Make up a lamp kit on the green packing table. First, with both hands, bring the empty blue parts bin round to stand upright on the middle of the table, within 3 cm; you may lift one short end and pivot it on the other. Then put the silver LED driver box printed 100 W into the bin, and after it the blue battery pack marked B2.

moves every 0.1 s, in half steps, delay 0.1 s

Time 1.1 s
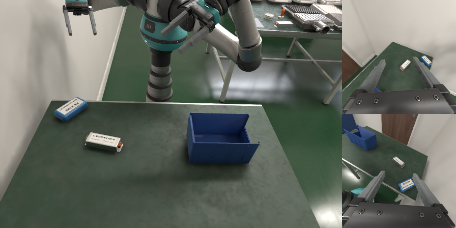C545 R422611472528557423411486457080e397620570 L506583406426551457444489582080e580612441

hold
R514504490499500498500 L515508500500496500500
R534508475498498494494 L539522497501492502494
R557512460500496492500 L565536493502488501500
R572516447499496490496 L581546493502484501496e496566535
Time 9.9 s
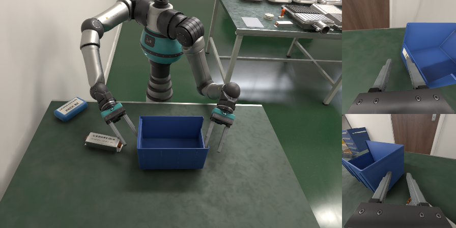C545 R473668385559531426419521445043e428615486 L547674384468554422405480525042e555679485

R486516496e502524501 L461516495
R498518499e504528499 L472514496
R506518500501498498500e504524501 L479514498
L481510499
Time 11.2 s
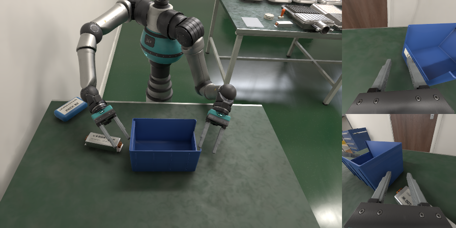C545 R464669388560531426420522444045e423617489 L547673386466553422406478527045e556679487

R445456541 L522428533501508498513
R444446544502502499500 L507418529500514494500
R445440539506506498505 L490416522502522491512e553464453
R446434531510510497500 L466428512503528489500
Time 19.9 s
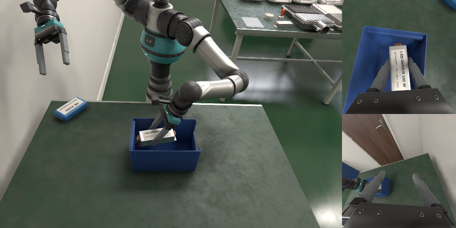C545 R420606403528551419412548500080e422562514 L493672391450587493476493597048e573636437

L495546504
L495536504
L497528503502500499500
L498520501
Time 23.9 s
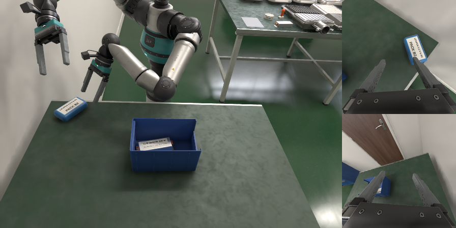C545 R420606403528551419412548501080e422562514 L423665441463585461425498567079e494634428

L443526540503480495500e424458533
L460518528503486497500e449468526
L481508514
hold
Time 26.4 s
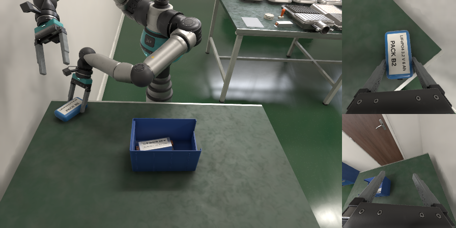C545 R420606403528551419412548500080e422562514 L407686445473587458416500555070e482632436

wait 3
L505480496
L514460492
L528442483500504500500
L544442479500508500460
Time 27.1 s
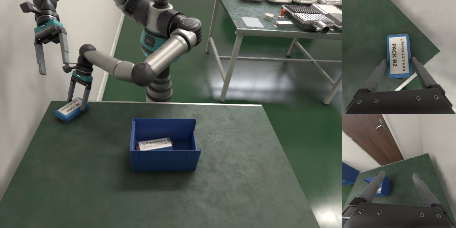C545 R420606403528551418412548500080e422562514 L410679444472587459417500556072e485629433

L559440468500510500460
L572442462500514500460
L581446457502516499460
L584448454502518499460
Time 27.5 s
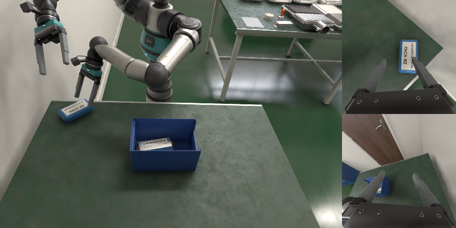C545 R420606403528551419412548500080e422562515 L425666435467586462423499564074e501623422

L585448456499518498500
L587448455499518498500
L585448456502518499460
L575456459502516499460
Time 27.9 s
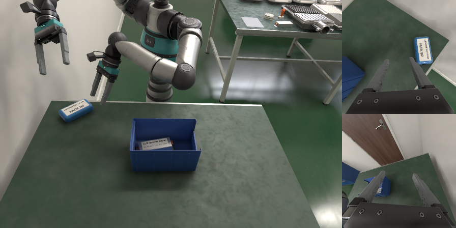C545 R420606403528551419413548500080e422562515 L443655425463587467433499574049e525617416

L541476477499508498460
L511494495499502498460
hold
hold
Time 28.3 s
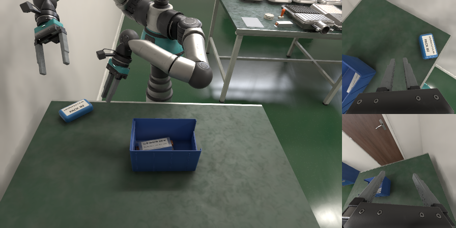C545 R420606403528551419413548500080e422562514 L448652422462587468436500577013e532615416

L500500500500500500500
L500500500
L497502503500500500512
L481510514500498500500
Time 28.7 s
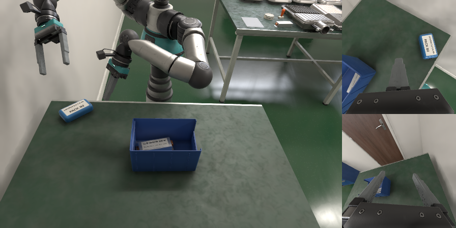C545 R420606403528551419412548500080e422562514 L448652423462587468436500577001e532615416

L462522528500496500529
L447530539500496500500
L438536545500496500531
L433540549500496500500
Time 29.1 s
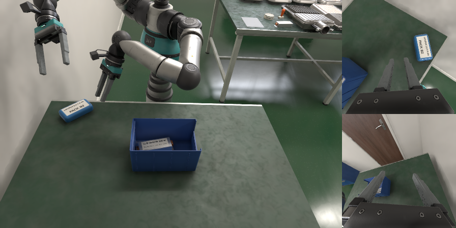C545 R420606403528551419412548501080e422562514 L438658430463587467434500575037e518619417

L430540552498494501531
L432538552498494501500
L437536548500496500525
L445532541501496502500
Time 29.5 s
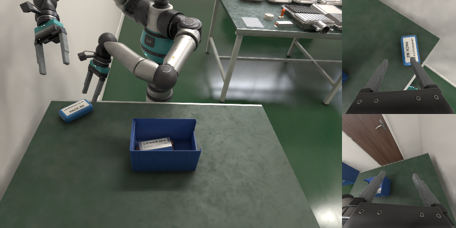C545 R420606403528551419412548501080e422562514 L423666442464587465431500572073e499624423

L457524532
L478512517
L495504504500500500500
L500500500
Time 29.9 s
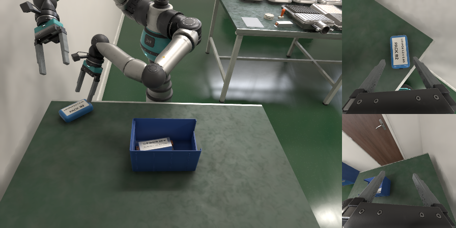C545 R420606403528551419412548500080e422562514 L418670446464587465430500571080e493626426

hold
L500504500
L497518497
L491534492
L489544491
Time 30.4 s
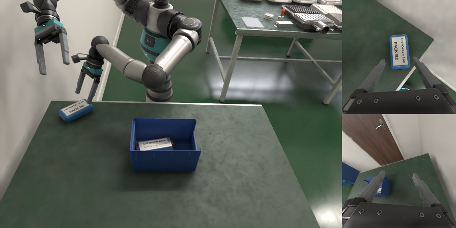C545 R420606403528551419412548500080e422562515 L417673445464587465430500571080e493628427

L489548491
L488544489e501514504
L488540489e499512504
L491530492e499512504
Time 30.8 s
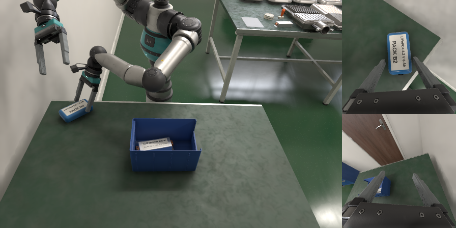C545 R420606403528551419412548500080e422562514 L414683443464587465430500571080e493631428

L494522493e501508502
hold
hold
L500500500500500500460
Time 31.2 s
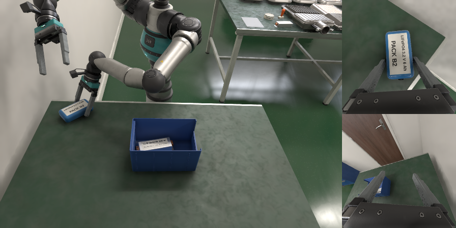C545 R420606403528551419412548500080e422562514 L413686442464587465430500571080e493632428

L502500499500500500460
L500500500500500500460
L502500499500500500460
L500500500500500500490
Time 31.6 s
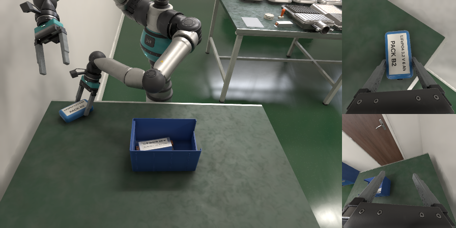C545 R420606403528551419412548500080e422562514 L414686442464587465430500572070e493632428

L500500500500500500490
L500500500500500500490
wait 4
L505482496
L514462492
L525442484500502500500
L536436481500504500500
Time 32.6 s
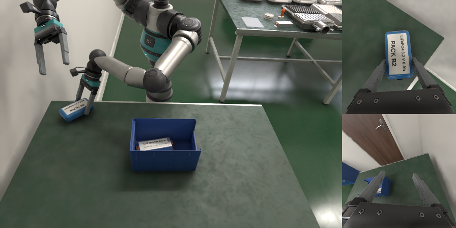C545 R420606403528551419412548500080e422562514 L416681441464587466430500572070e496629426

L552434472498506501500
L565436466498510501500
L574438461500512500500
L575438459500512500500
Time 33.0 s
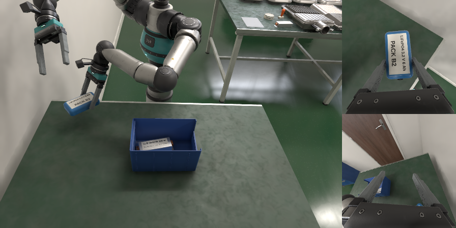C545 R420606403528551419413548500080e422562515 L426669436463587467434500575070e506624420

L575440459500512500500
L579440458500514500500
L581444457500514500500
L581450457500512500500
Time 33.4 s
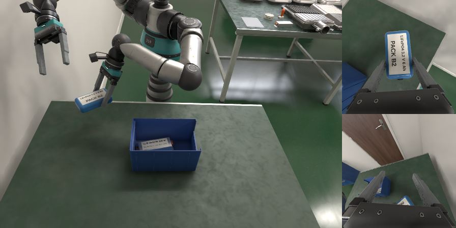C545 R420606403528551419413548500080e422562515 L442656426460587471441500581070e527617416

L582462455500512500500
L586474453498512501500
L590488452498512501500
L591496450500514500500
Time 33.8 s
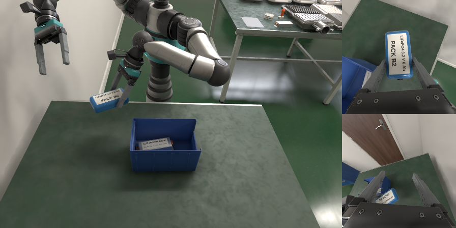C545 R420606403528551419412548500080e422562514 L463648415457587475451500587070e557613422

L591500450500514500500
L591502450500512500500
L593502449498512501500
L595502449498512501500
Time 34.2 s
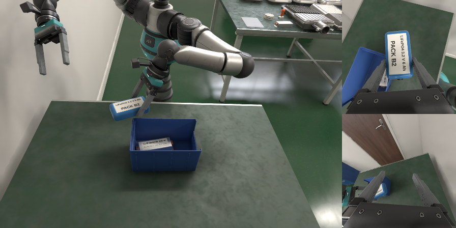C545 R420606403528551419412548500080e422562515 L482649404454587480460500591070e576610434

L594500451498512501500
L594502451500512500500e540492542
L590502452500512500500e526498532
L584502454498512501500
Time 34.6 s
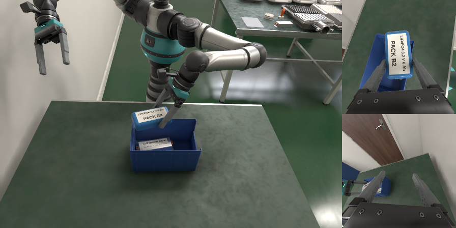C545 R420606403528551418412548500080e422562515 L500649394453587484467500594070e584608442

L572502462498510499500
L558500470499508498500
L533500484
hold
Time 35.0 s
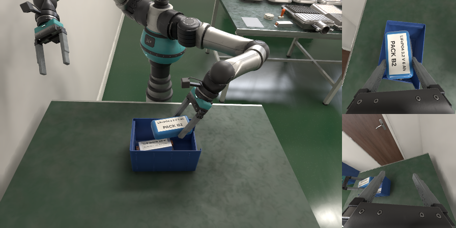C545 R420606403528551419412548500080e422562515 L517650385452587488475500597070e587607446

L500498500
hold
L498500501
L500516500499502502500
